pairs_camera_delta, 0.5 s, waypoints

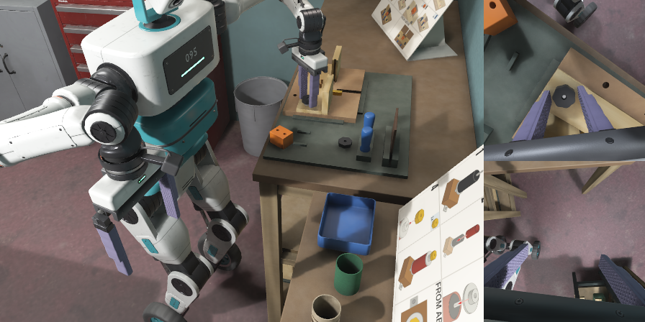R -162 135 792, 7 75 65, -48 60 -64, 128. L 209 -197 1423, 7 76 65, -43 -56 71, 48. Base. Camera 1707, -7 -76 -65

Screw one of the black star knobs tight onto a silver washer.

R: position x=+0 y=+0 z=+0 | L: position x=+0 y=+1 z=+0 rotation rx=-0.4 ry=-4.5 rz=-3.9 grip=-19 | base forward=+0 left=+0 turn_left=+0.0
